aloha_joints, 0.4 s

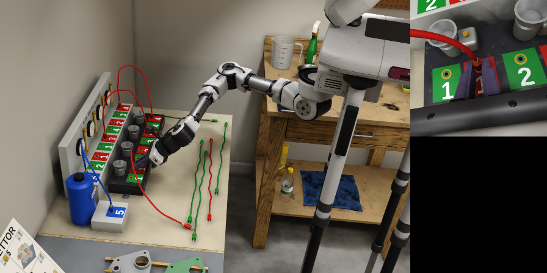R joints 26 88 -105 111 33 -67 88, 799 264 61, 72 19 -66, 25 -97 -1, 12. Torso joints 660. Base. Camera 166 1473 1087, 25 -80 -55, -94 -33 5
[0.450, 1.542, -1.835, 1.934, 0.571, -1.169, 1.542, 0.11, 0.660, 0.000, 0.000, 0.000]

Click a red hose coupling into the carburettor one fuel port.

[0.451, 1.545, -1.831, 1.937, 0.577, -1.172, 1.539, 0.24, 0.660, 0.000, 0.000, 0.000]
